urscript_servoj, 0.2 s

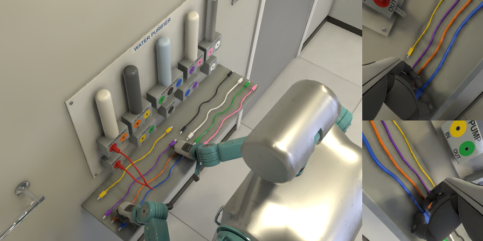R joints 17 22 -54 92 -19 -68 55, 438 -164 899, 13 -25 -96, 99 3 12, 5, tips 18 32 106, 18 62 108, 7 43 74. L joints 14 21 -45 93 -12 -70 43, 428 179 898, 1 26 -97, -100 4 0, 5, tips 18 -32 107, 18 -62 107, 7 -43 74. Torso joints 504. Base. Camera -47 496 2273, 35 -46 -81, -79 -61 0
servoj([0.2969, 0.3869, -0.9370, 1.6005, -0.3312, -1.1789, 0.9672]) # right
rq_move(241) # right
set_thumb([0.018, 0.032, 0.106]) # right
set_index([0.018, 0.062, 0.108]) # right
set_middle([0.007, 0.043, 0.074]) # right
servoj([0.2457, 0.3610, -0.7873, 1.6278, -0.2134, -1.2148, 0.7478]) # left
rq_move(241) # left
set_thumb([0.018, -0.032, 0.107]) # left
set_index([0.018, -0.062, 0.107]) # left
set_middle([0.007, -0.043, 0.074]) # left
set_torso([0.504])
set_base([0.000, 0.000, 0.0000])

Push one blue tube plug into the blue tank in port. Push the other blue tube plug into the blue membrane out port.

servoj([0.3060, 0.3841, -0.9347, 1.5932, -0.3069, -1.1871, 0.9490]) # right
rq_move(252) # right
set_thumb([0.018, 0.037, 0.107]) # right
set_index([0.019, 0.057, 0.108]) # right
set_middle([0.006, 0.043, 0.074]) # right
servoj([0.2455, 0.3607, -0.7877, 1.6255, -0.2144, -1.2131, 0.7492]) # left
rq_move(252) # left
set_thumb([0.018, -0.037, 0.107]) # left
set_index([0.019, -0.057, 0.108]) # left
set_middle([0.007, -0.044, 0.073]) # left
